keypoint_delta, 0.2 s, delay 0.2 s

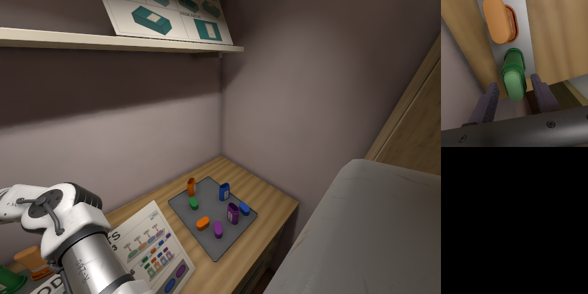R -680 514 179, -2 100 0, 58 1 -82, 50. Base. Head -42 31. Camera 652, 0 51 86, 100 0 0

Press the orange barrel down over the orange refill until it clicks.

R558464546499500498505499502 B500500500
